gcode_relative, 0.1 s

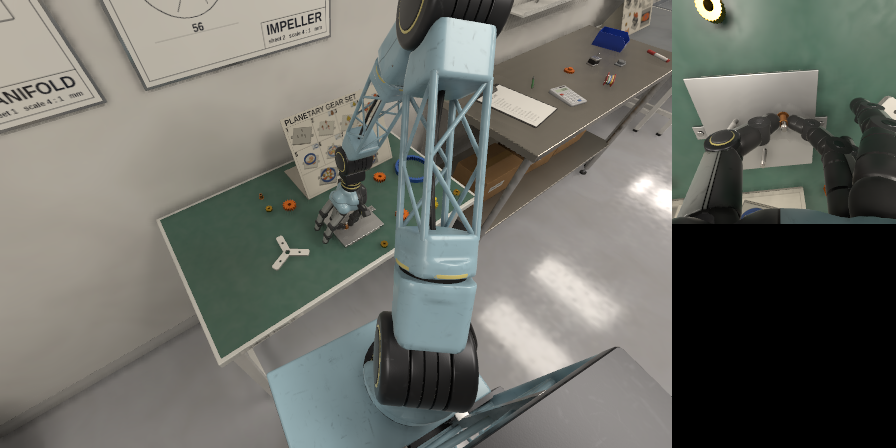R 568 -142 37, -1 6 -100, -5 100 6, 8, tips 0 -18 175, 30 94 176, 0 14 178, -30 94 176. Camera 7 171 868, 55 -27 -79, -44 -90 0

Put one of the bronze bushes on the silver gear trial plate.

G91 G1 X0.0 Y0.0 Z0.0 A0.0 B0.0 C0.0 S9.8
M100 (thumb) 0.0 -1.5 0.5
M100 (middle) 0.0 2.1 0.5
